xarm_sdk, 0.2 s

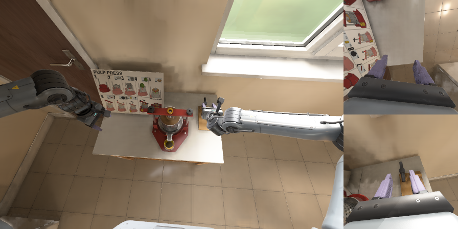R 567 -182 173, 78 -2 -62, -2 -100 0, 46. L 411 359 230, 0 0 -100, -95 31 0, 70. Base. Head 4 66. Camera 219 4 801, 41 3 -91, 7 -100 0
right.set_servo_cartesian([566.5, -181.8, 173.5, 179.6, -51.7, -0.8])
right.set_gripper_position(420)
left.set_servo_cartesian([411.2, 358.8, 229.8, -179.9, -0.1, -107.9])
left.set_gripper_position(631)
base.move(0.0, 0.0, 0.0)
head.move(4.0, 66.0)

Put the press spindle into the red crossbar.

right.set_servo_cartesian([587.4, -183.3, 176.1, 179.8, -53.7, -1.0])
left.set_servo_cartesian([411.3, 359.4, 230.1, -180.0, 0.0, -107.9])
